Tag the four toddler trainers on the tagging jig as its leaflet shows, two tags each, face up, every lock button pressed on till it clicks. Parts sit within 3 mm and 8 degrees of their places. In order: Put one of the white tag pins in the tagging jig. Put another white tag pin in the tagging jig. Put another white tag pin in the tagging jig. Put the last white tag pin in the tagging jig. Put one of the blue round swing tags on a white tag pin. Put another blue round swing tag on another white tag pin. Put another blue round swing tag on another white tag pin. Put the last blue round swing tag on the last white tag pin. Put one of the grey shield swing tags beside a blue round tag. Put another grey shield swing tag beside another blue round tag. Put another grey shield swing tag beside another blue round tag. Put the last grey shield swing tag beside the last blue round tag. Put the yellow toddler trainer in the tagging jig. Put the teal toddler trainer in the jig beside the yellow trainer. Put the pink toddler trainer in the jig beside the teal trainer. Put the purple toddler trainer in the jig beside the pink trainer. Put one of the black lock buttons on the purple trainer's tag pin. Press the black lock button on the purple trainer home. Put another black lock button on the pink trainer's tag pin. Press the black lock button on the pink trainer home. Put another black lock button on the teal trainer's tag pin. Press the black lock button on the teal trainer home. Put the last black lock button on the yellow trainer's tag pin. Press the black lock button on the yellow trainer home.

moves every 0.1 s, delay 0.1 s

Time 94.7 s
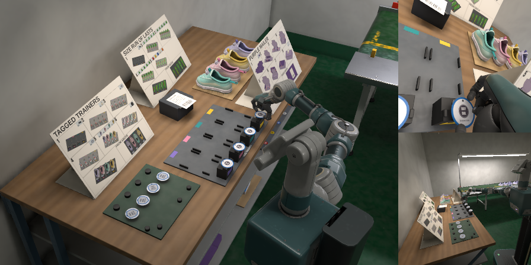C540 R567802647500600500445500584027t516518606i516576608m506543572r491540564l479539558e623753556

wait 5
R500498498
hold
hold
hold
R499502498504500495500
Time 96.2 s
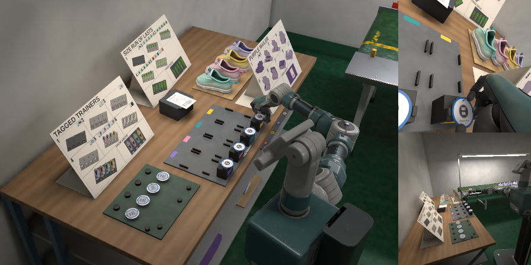C540 R567805648508599507445498584026t516518606i516576608m506543572r491540564l479539558e624753556

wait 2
Rt500499500i500501500
Ri500502500
Rt500497501i500503500
Rt499495504i499505504m500500501r500500501l500500501
Rt499496504
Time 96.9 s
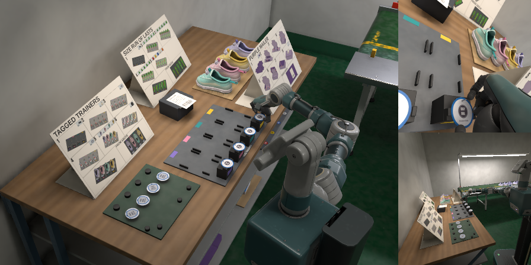C540 R567805648507599507445498584029t516516607i516578608m506543572r491540564l479539558e624753556

Rt499497503m500500502
Rr500500501l500500501
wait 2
R500488498500498500500
R498477496500495500500
R489476486500490500500
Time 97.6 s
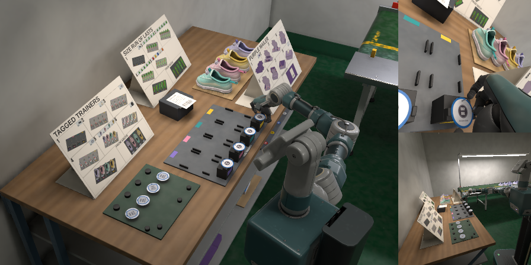C540 R567803648507599507445499583035t515512611i515582612m506543574r491540566l479539559e624752556

R477483475499487500500
R466490466499487500500
R461495461499488500500
R459498458499488500500
R459499457499487500500
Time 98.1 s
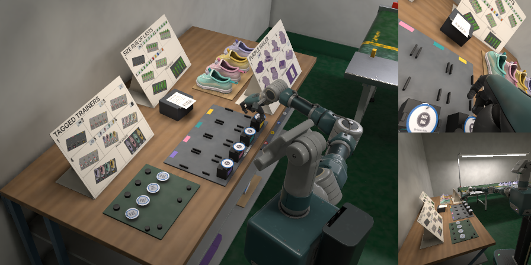C540 R555796635506600507429499570035t515512611i515582612m506543574r491540566l479539559e626750555

R458499458499486500500
R458500458498486500500
R458500458498486500500e488504505
R459499458499487500500e487505505
R459499458499487500500e483507506
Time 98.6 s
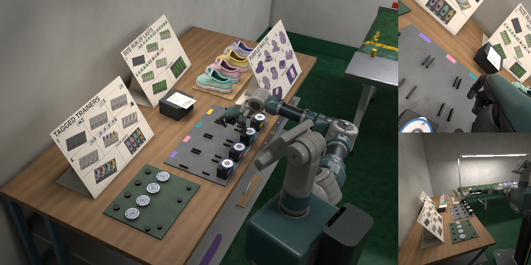C540 R533796613505600506414501551035t515512611i515582612m506543574r491540566l479539559e623753556

R459499458499486500500e480510506
R459499458498486501500
R459499458498486501500
R459500458499486500500
R459500458499486500500
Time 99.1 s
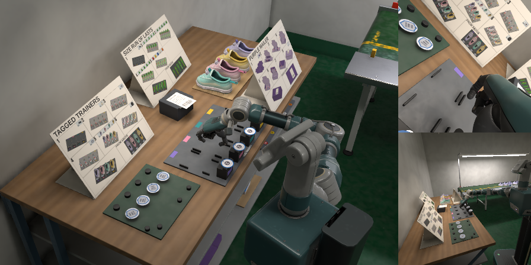C540 R511795591503600505404501528035t515512611i515582612m506543574r491540566l479539559e612757560

R459500458499486500500
R459499459499487500500
R459499459499487500500
R459499458499486500500e461505501
R459499458499486501500
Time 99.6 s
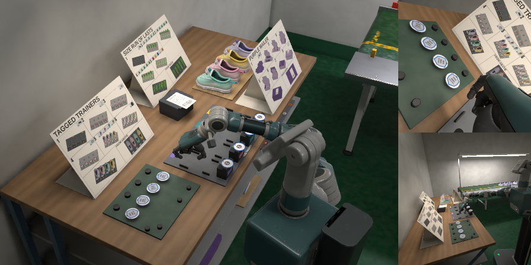C540 R490796570502600504400502503035t515512611i515582612m506543574r491540566l479539559e593763561

R459499458499486501500
R459500458499486500500
R459500459499487500500
R459499459499487500500
R459500458499486500500
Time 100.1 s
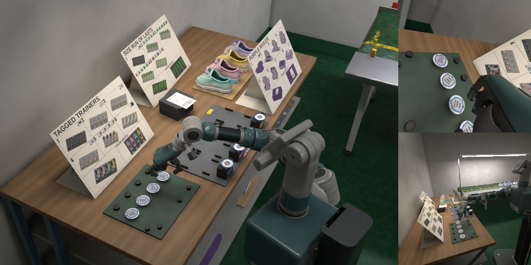C540 R468796548501600503403502478035t515512611i515582612m506543574r491540566l479539559e570766559

R459501458499486501500
R459503459499487501500
R463512462499487500500e459500479
R468521466499488500500
R478527478499492501500
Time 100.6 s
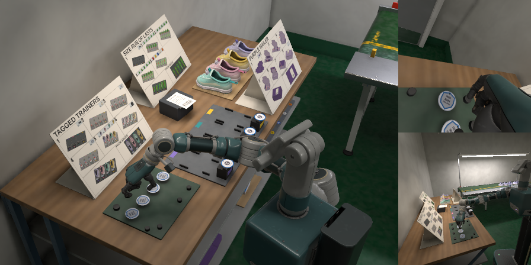C540 R447798527501600501411501454035t515512611i515582612m506543574r491540566l479539559e547766549

R489529488500497501500
R497519496
hold
hold
hold
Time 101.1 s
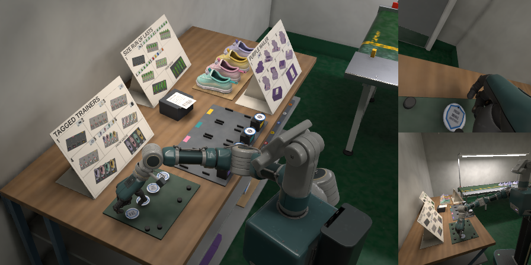C540 R441808521500600500414500448035t515512611i515582612m506543574r491540566l479539559e541770544

hold
hold
R500500499
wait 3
R501509500500499500500
R502518501500497500500
R502520500
R500515499
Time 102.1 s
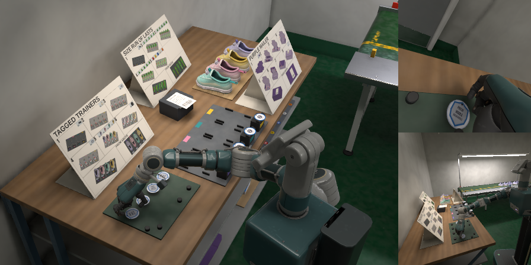C540 R441813522500600500416500446035t515512611i515582612m506543574r491540566l479539559e542772543

R500508499
hold
hold
Rt501503496i501497496
Rt501505496i501495496
Ri501495497
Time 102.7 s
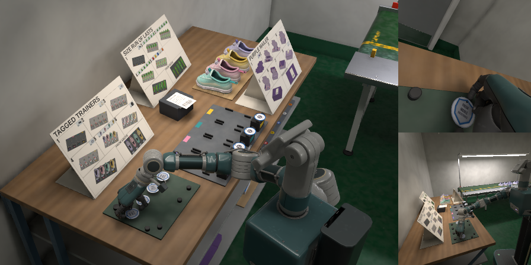C540 R441816522500600500416500446032t516514609i516580610m506543574r491540566l479539559e542774542

Rt500505499i500496499
Ri500499499
Rt500501499i500499499m500500499
Rr499500499l500500499
hold
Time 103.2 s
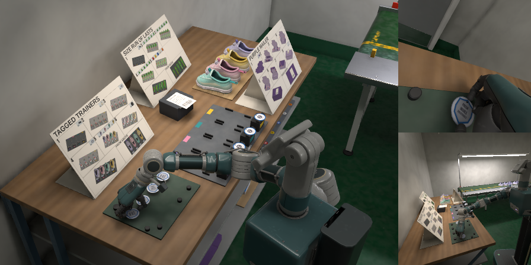C540 R441816522500600500416500446026t516519606i516576607m506543573r491540566l479539559e542774542

Ri500499500m500500499r500500498
hold
R500499498
R500498498
Rl500500499
R500495499
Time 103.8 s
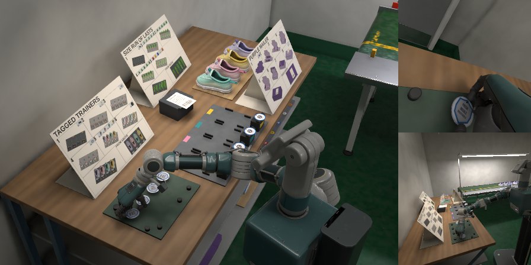C540 R441816521500600500416500446026t516518606i516576607m506543572r490540564l479539558e542773542

R501492499
R501493499
R500497499
hold
hold
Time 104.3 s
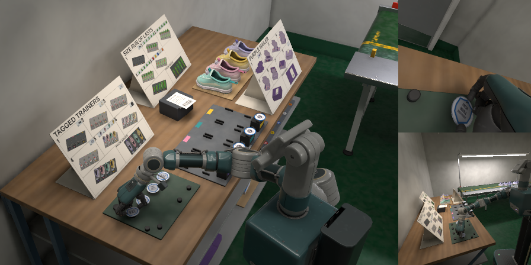C540 R441814522500600500416500446026t516518606i516576607m506543572r490540564l478539558e542773543

R504482501500506500500
R510466504500512500500
R522460512500516500500e523485522
R534467518500517500500
R543477524500516500500
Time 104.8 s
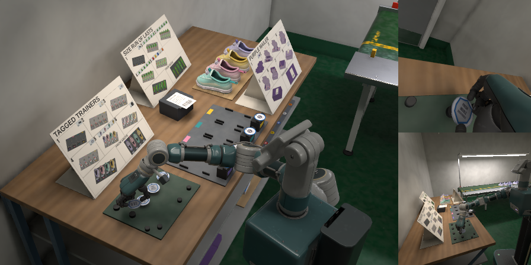C540 R446803524500600500409500459026t516518606i516576607m506543572r490540564l478539558e547769548

R547486526500514500500
R549494527500513499500
R549497527500512499500
R549500527500512499500
R549499528500512500500
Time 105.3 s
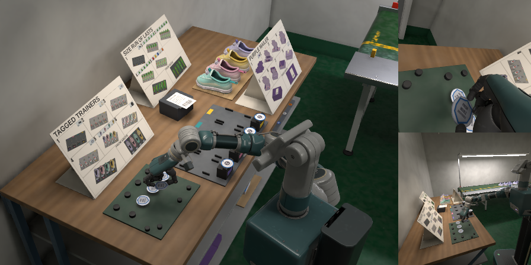C540 R470796539500600500401500484026t516518606i516576607m506543572r490540564l478539558e572768558

R549499528500513500500e554491505
R549500528500513499500e554488502
R549500528500513499500e553487498
R549500527500512500500e553487494
R549500527500511500500e552483492
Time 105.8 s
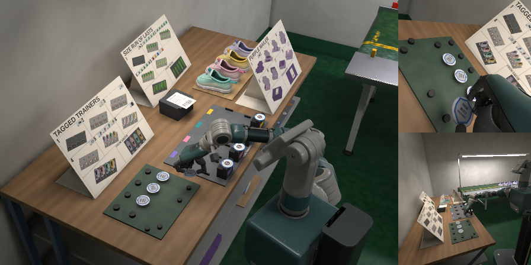C540 R496796555500600500400500507026t516518606i516576607m506543572r490540564l478539558e601763560

R549500528500509499500e550479490
R548501528500509499500
R546502526500511500500
R538505521500512500500
R528507515501511499500
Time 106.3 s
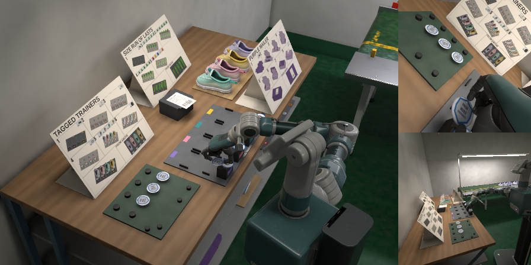C540 R521797570500600500404500526026t516518606i516576607m506543572r490540564l478539558e626752555

R514505508501507499500
R505502502500503500500
R500500499
hold
hold
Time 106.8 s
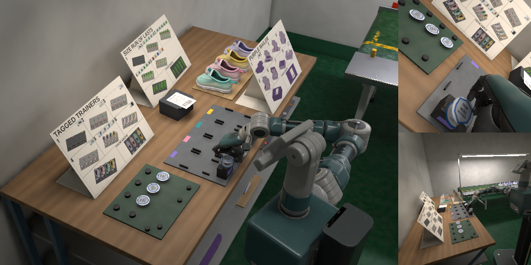C540 R529799575500600500407500537026t516518606i516576607m506543572r490540564l478539558e633748552

R500503499
R501506500
R501508500
R500507499
hold
hold
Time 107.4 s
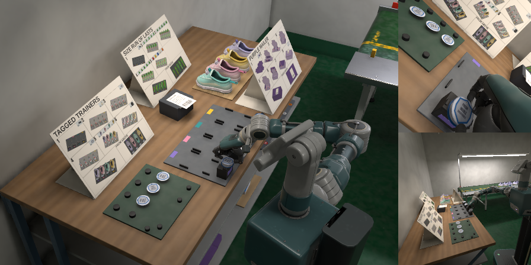C540 R529802575500600500407500537026t516518606i516576607m506543572r490540564l478539558e633749552

R500499499
hold
R500500499501500499500
R500503498506500498500
R499506497511500497500
R499504497509500498500
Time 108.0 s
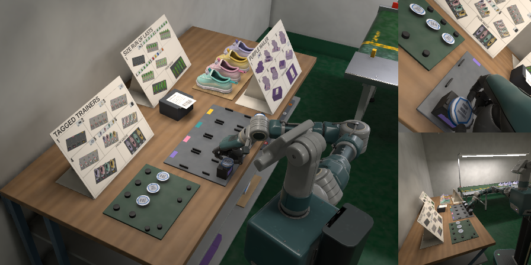C540 R529803575502600503407500537026t516518606i516576607m506543572r490540564l478539558e632749552

hold
hold
hold
hold
Ri500501500
Rt500498501i500502500
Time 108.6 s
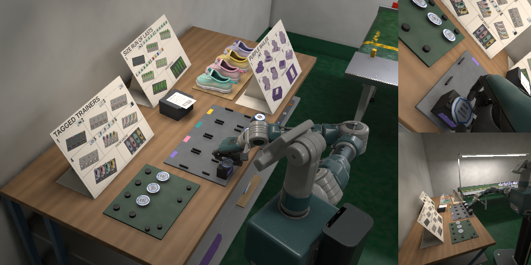C540 R529804575503599511407499537026t516518606i516576607m506543572r490540564l478539558e632750552

Ri500503500
Rt499495505i499505505m500500501r500500501l500500501
hold
Rt499497503r500500502l500500502
Rm500500501l501500501
Rt500499500
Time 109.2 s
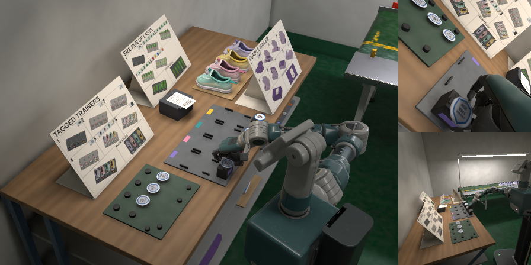C540 R529804575503599511407499537034t515513611i515581612m506543573r490540565l478539559e632750552

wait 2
R499489498500498500500
R496480497499497500500
R483480491498495500500
R468488484498493500500
R456494479498493500500
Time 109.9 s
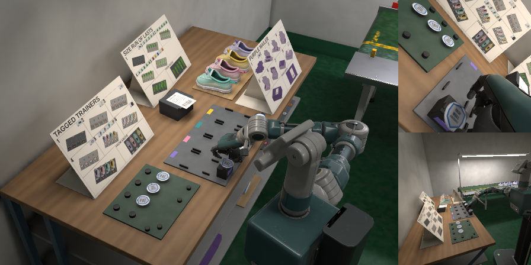C540 R526798574503600510406499533035t515512611i515581612m506543574r490540566l479539559e630751553

R452497477499495500500
R452498476499496500500e453519512
R453498476499496501500e453515509
R452499476498495501500e453513507
R452500476498494500500e450514504
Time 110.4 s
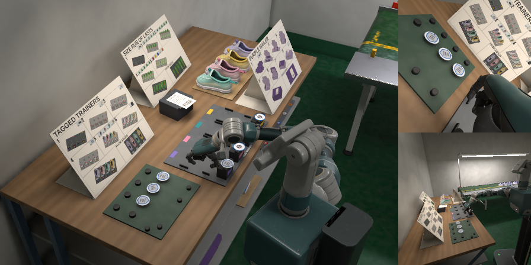C540 R502796562502600507403500523035t515512611i515581612m506543574r490540566l479539559e606762560

R452499477499494500500e450512501
R452499476499494501500e451509498
R452499476499494501500
R452501476498495501500
R453504477498495500500
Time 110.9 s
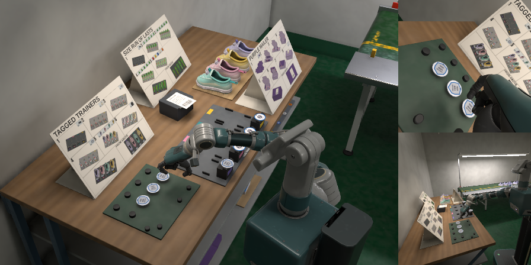C540 R477796550501600504401501512035t515512611i515581612m506543574r490540566l479539559e579767560

R453507477499494500500
R456514478499494501500
R462521481498494501500
R475526487
R487525493
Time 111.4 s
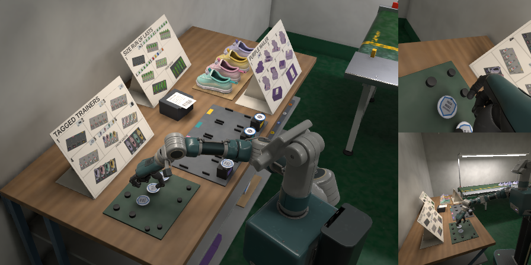C540 R453802539501600500400501502035t515512611i515581612m506543574r490540566l479539559e557770552

R496516497
hold
R500500498
R500500498
hold
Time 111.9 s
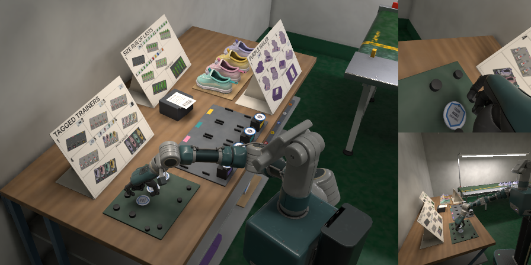C540 R450810537501600500400501501035t515512611i515581612m506543574r490540566l479539559e554773550

hold
R501507499500502500500
R501515498500503500500
R501518498
R500514499
R500507499
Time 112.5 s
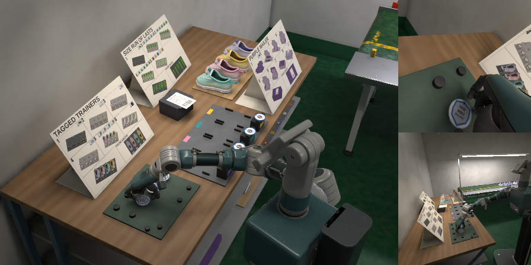C540 R450815537501600500400501504035t515512611i515581612m506543574r490540566l479539559e555776549

hold
hold
Rt501503497i501497496
Rt501505495i501495495
R500500499t501505496
Rt500504498i500496499
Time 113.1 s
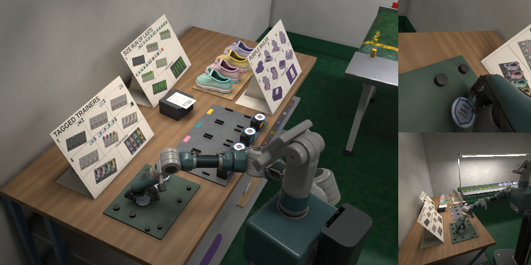C540 R450816537501600500400501504031t516515608i516578609m506543574r490540566l479539559e555777548

Rt500501500i500499500
Ri500499500m500500499r500500499
Rl500500499
R500499499500501500500t500501500
Ri500499500m500500499
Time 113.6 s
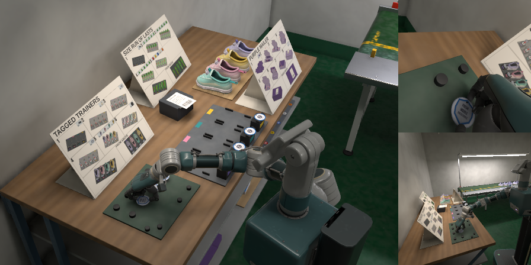C540 R450817537501600500400501504027t516518607i516576608m506543573r490540565l479539559e555777548

Rr500500499l500500499
R500499498
R500498498
hold
R500494499e500495503
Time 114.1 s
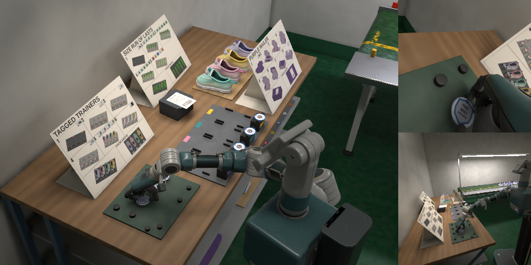C540 R450816537501600500400501505026t516518607i516576608m506543572r491540564l479539558e555777548

R500491499
hold
hold
hold
R504483501500502500500
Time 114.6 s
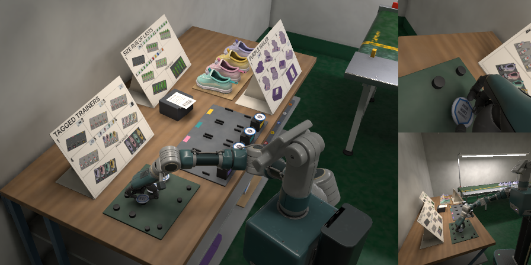C540 R450814537501600500400501505026t516518607i516576608m506543572r491540564l479539558e555775549

R509467504500504500500
R521461512501506500500
R532468519501506500500
R541477526500506500500
R544486528500505500500
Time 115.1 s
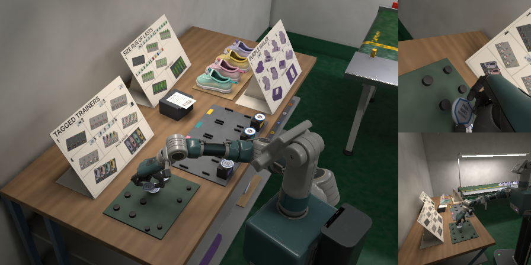C540 R458800542500600500401500512026t516518607i516576608m506543572r491540564l479539558e561770554

R546494528500505499500e546493512
R546497528500504499500
R546499528500504500500
R546500529500504500500
R546499529500505500500
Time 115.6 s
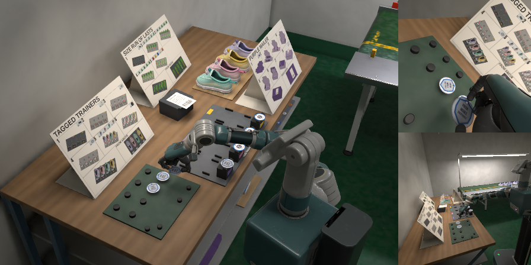C540 R481797558500600500402500521026t516518607i516576608m506543572r491540564l479539558e586767560

R546499528500505499500
R546500528500505499500
R546499529500504499500
R546499529500504500500
R546500529500504500500
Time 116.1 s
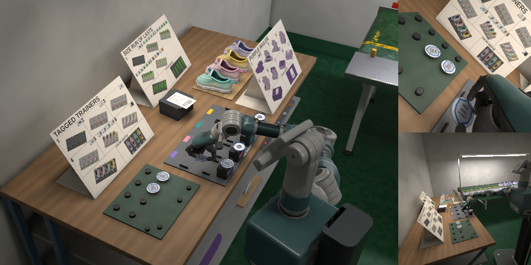C540 R506797574500600500404500529026t516518607i516576608m506543572r491540564l479539558e610761559

R546500529500504500500
R546500529500504499500
R546501529500504499500
R544503527500504499500
R537506523500504500500
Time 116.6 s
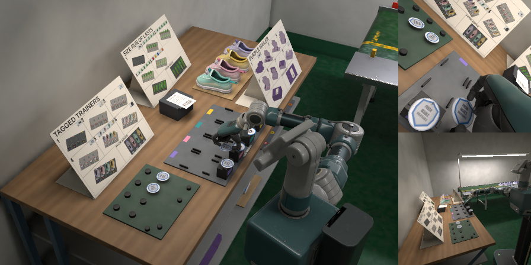C540 R530797590500600500407501536026t516518607i516576608m506543572r491540564l479539558e629752553

R528507517500504500500
R515505508500503500500i500499500
R505502502
hold
Rt500501500
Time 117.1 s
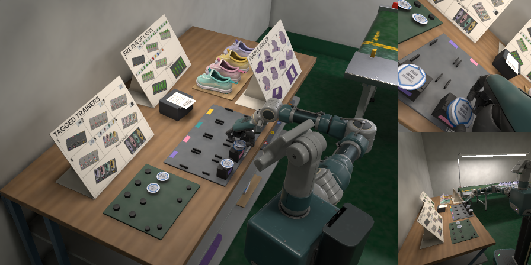C540 R542800599500600499409500541026t516518607i516575608m506543572r491540564l479539558e636746550

hold
hold
R499501499
R498504500
R498506500
R499505500
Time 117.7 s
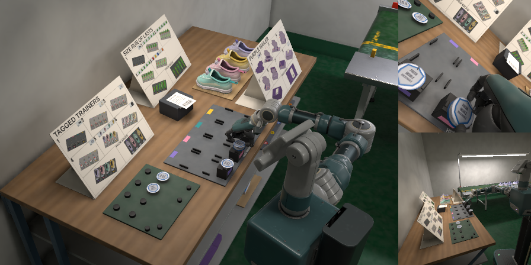C540 R542801599500600499409500541026t516518607i516575608m506543572r491540564l479539558e636747550

R500503500
R500501499
hold
hold
R500503498505499499500
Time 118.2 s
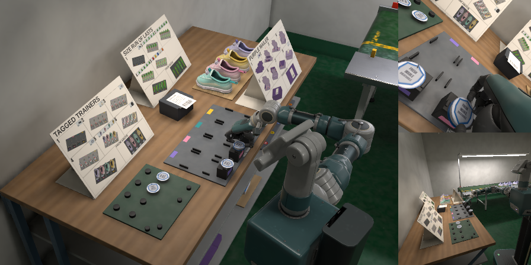C540 R541802599500600500409500541026t516518607i516575608m506543572r491540564l479539558e635748550

R500506498508499498500
R500504498506499499500
hold
R500499498501500500500
hold
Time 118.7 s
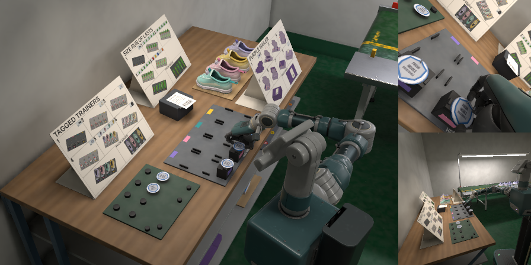C540 R542804599502600507408499540026t516518607i516575608m506543572r491540564l479539558e636747550

hold
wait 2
Rt500499500i500501500
Ri500502500
Rt499497501i500503500
Rt499495504i499505504m500500501r500500501l500500501
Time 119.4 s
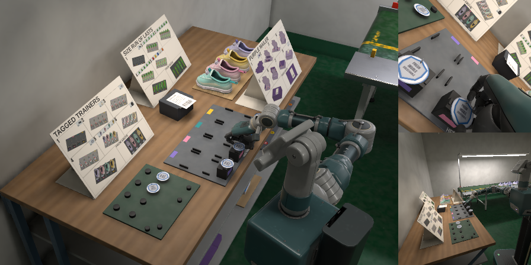C540 R542804599502600507408499540027t516517607i516577608m506543572r491540564l479539558e636747550

hold
Rr500500502
Rm500500501l500500501
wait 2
R500490499500501500500
R498482498500504500500
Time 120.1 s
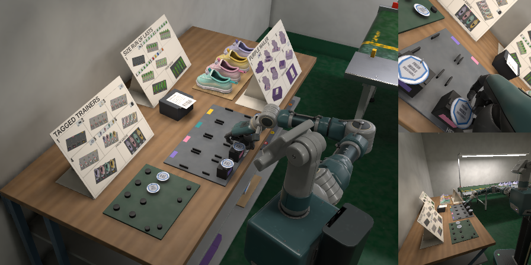C540 R542804599502600507408499540035t515513611i515581612m506543574r491540566l478539559e636747550

R490481493500508501500
R479487487499512501500e488507507
R466492481499512501500e480514511
R457495476499511501500
R453497473499509500500
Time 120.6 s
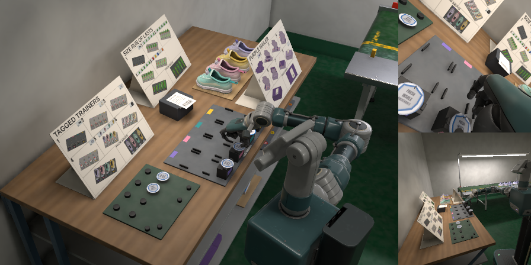C540 R534797595502600506415498553035t515513611i515581612m506543574r491540566l478539559e632749552

R453498473499509500500
R453499473500509501500
R453499473500510501500
R453499473499511501500
R453500473499511501500e446515505
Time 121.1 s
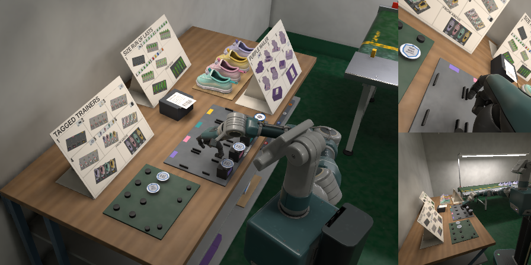C540 R509796581502600504426499567035t515513611i515581612m506543574r491540566l478539559e609763559

R453500473499511501500
R453499473499511501500
R454500472499511501500
R454501472499510501500
R454503473500510500500
